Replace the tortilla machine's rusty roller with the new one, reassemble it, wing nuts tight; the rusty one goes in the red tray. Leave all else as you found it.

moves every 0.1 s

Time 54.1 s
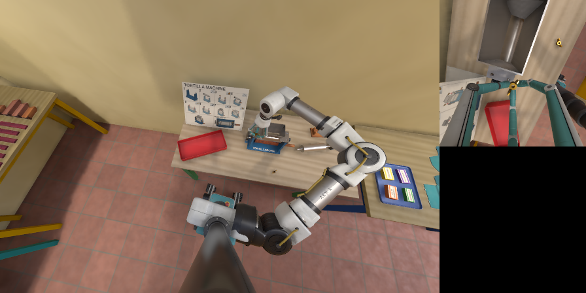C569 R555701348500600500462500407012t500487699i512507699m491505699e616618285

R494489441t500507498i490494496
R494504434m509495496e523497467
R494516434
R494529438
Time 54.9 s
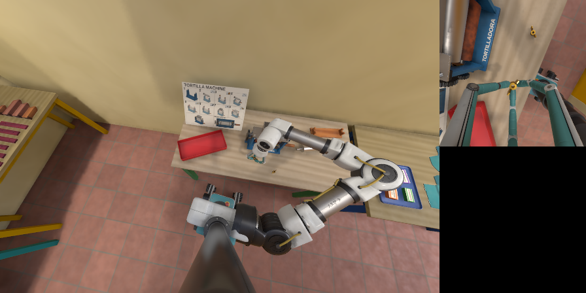C569 R552718314500600500462500407011t500487699i512507699m492505699e627621273

R497565478
R497566484
R498563489
R498555493e499529514
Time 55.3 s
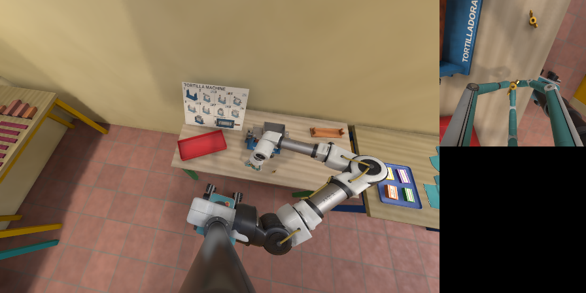C569 R552739310500600500462500407011t500487699i512507699m492505699e627630277

R499546496e498523512
R499533498
R499522498
R499513499
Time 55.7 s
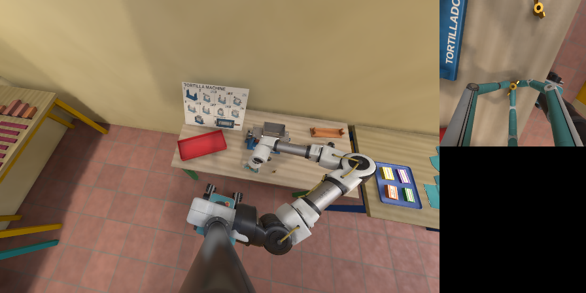C569 R552750309500600500462500407011t500487699i512507699m492505699e626636281

R499508499t500505499i491495497m507497498
Rt500502499i497498499m503499499
R499502500t500499500i501500500m499500500
Rt500499500i501501500m499501500
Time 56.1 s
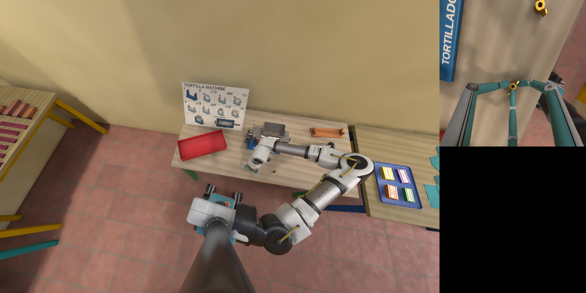C569 R552752309500600500462500407014t500486699i513508700m490506699e626638282

Rt500498500i502501500m498501500
Rt500498500i502501500m498501500
Rt500494500i505502500m494503500
Rt500492500i507504500m490506500
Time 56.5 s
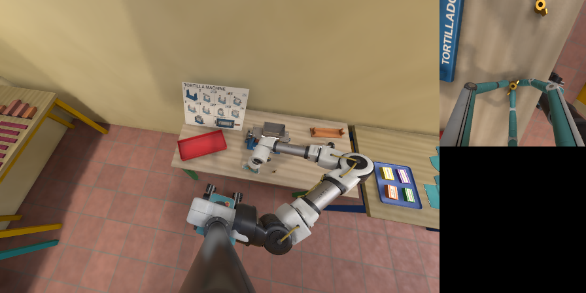C569 R552752309500600500462500407023t500481699i517510700m486508699e626638282

hold
Ri503502500
Rt500499500
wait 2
R498495499
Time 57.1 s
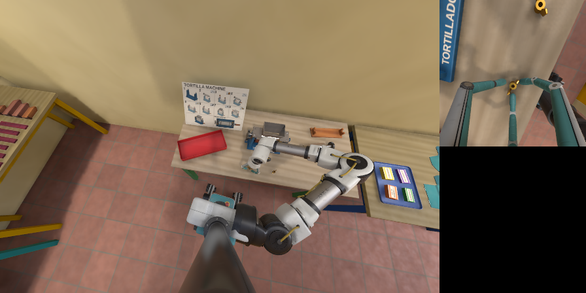C569 R552752309500600500462500407035t500476699i521512700m479512699e626638282

R498490499
R498484499
R499477499500498500500t500497500i503501500m497501500
R500462500500492500500t500491500i507504500m492504500
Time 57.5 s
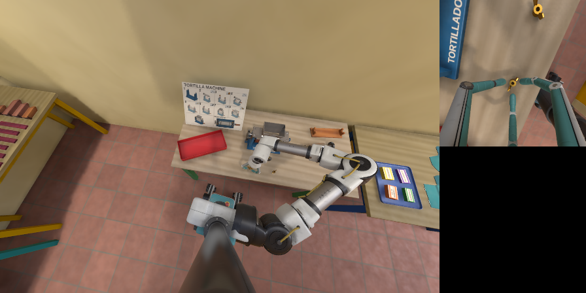C569 R552747309500600500463500407039t500474699i523513700m478513699e626636280

R500447501500484500500t500486500i512507500m488507500e507474479
R501434503500476500500t500484500i514508500m486508500e507469475
R502428505500471500500t500483500i515509500m485509500e505468474
R504425509500467500500t500483500i515509500m485509500
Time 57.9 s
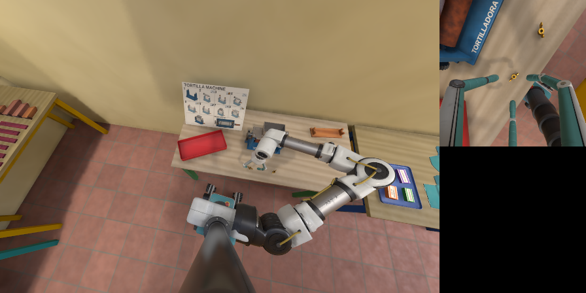C569 R553727310500600500487500401079t500453699i540523700m460523700e628627274

R507426513500464500500t500483500i516509500m485509500
R510428519500462500500t500484500i514508500m486508500
R513432524500460499500t500490500
R515439529500459499500
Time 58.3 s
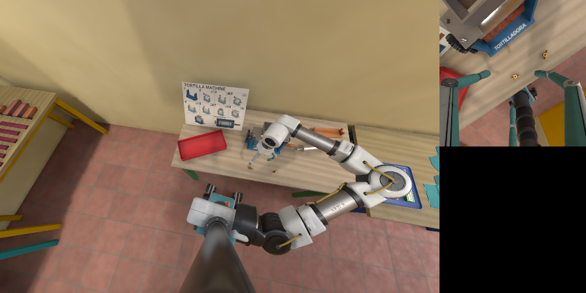C569 R556705317500600500528500404115t500435699i555532700m445532700e629621268

R518446533500459499500e499491495
R521455539500459500500e498495500
R525462544500459500500e496498505
R528471549500459500500e495503511
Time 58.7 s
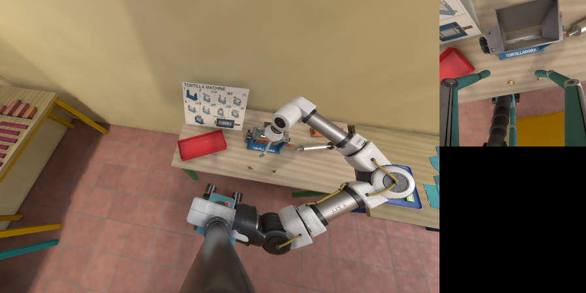C569 R564691329500600500567500426116t500435699i556532700m444532700e628618268

R530479554500459500500e493505516
R532489557500461500500e492508520
R533497558501464499500e491511523
R529509550501466499500e492513522
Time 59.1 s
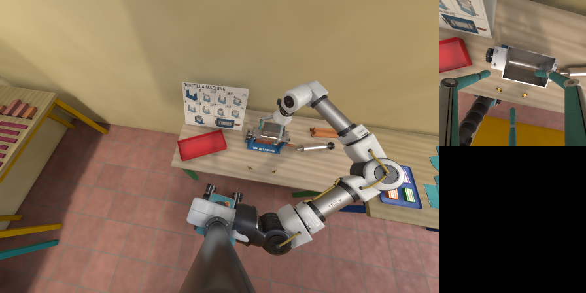C569 R574687347499600499591500459116t500435699i556532700m444532700e625620274

R523517540501469499500
R513517524501478499500
R506511512501487500500
R501512503
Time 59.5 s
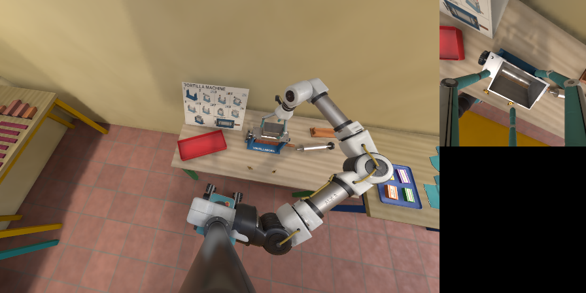C569 R579692355500600499598500481116t500435699i556532700m444532700e624624278

R499515500
R499517499
R499514499t500503500i498499500m502499500
Rt500505500i496498500m504498500
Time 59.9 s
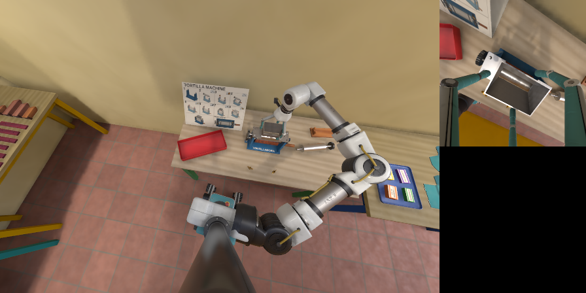C569 R579698355499600500599501483114t500437699i555532700m445532700e624626279

Rt500505500
R498500499t500505500i496498500m504498500
Rt500505500i496498500m504497500
Rt500505500i496498500m504497500
